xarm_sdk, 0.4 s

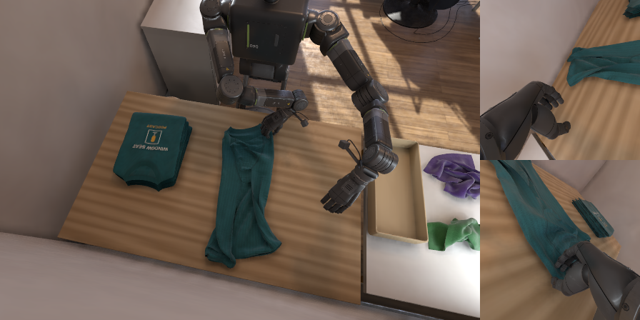R 313 101 16, 4 -6 -100, 58 -81 8, 19, tips 15 29 124, 21 62 126, 4 62 125, -13 62 122, -27 62 110. L 639 343 222, 0 0 -100, -82 57 0, 40, tips 15 -19 125, 21 -74 125, 4 -74 125, -13 -75 121, -28 -76 110. Base. Camera 927 88 1070, -39 -9 -92, -21 98 -1
right.set_servo_cartesian([312.6, 100.8, 16.5, 175.7, 0.1, 35.7])
right.set_gripper_position(165)
right.move_thumb(15.3, 28.7, 124.2)
right.move_index(21.1, 62.5, 125.5)
right.move_middle(4.1, 62.1, 125.3)
right.move_ring(-12.6, 62.0, 121.8)
right.move_little(-27.3, 62.4, 109.6)
left.set_servo_cartesian([639.5, 343.3, 221.7, 179.9, -0.3, -125.0])
left.set_gripper_position(353)
left.move_thumb(14.8, -19.4, 124.6)
left.move_index(21.2, -74.0, 125.2)
left.move_middle(3.8, -74.4, 125.0)
left.move_ring(-12.6, -75.2, 121.2)
left.move_little(-27.8, -76.2, 109.6)
base.move(0.0, 0.0, 0.0)

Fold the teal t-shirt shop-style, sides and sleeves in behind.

right.set_servo_cartesian([313.5, 99.8, 15.3, 176.0, 0.2, 35.7])
right.set_gripper_position(47)
right.move_thumb(15.0, 34.6, 124.3)
right.move_index(21.2, 53.1, 125.3)
right.move_middle(4.1, 54.5, 125.4)
right.move_ring(-12.6, 52.7, 121.9)
right.move_little(-27.7, 52.4, 109.2)
left.set_servo_cartesian([639.5, 343.4, 221.6, 179.9, -0.3, -125.0])
left.set_gripper_position(354)
left.move_thumb(15.5, -19.0, 124.5)
left.move_middle(3.8, -74.5, 124.9)
left.move_little(-27.8, -76.4, 109.5)
base.move(-0.2, 0.0, 0.0)
